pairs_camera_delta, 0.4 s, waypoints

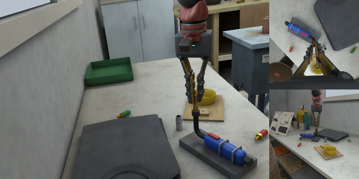R 173 15 712, 12 91 40, -91 -6 41, 7. Camera 1264, -12 -91 -40

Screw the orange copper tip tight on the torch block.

position x=+1 y=+0 z=-1 rotation rx=+1.7 ry=+12.3 rz=+5.3 grip=-7
